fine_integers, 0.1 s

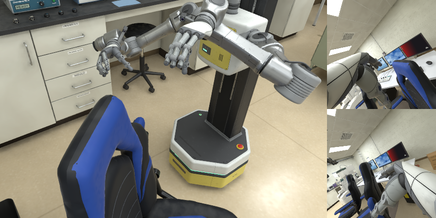R 659 -13 990, -2 95 -31, 96 11 27, 104, tips 9 -10 133, 25 112 135, 7 113 135, -11 113 131. L 661 339 1178, 55 26 -79, -70 -36 -61, 104, tips 9 10 133, 25 -112 135, 6 -113 135, -11 -113 131. Camera 1085 823 1552, -48 -60 -64, -80 59 4
65915,-1262,99024,-12331,-16802,-12069,10370,876,-996,13308,2490,11223,13492,653,11267,13535,-1139,11307,13135,66109,33921,117753,-21723,13361,-4765,10370,877,992,13309,2488,-11243,13486,649,-11262,13530,-1132,-11320,13130

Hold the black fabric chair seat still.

66222,-165,97699,-12711,-17520,-11859,10370,877,-993,13308,2491,11221,13493,655,11266,13535,-1140,11305,13136,68459,31594,117493,-20422,15212,-2701,10370,877,990,13309,2488,-11245,13485,649,-11261,13530,-1132,-11320,13130
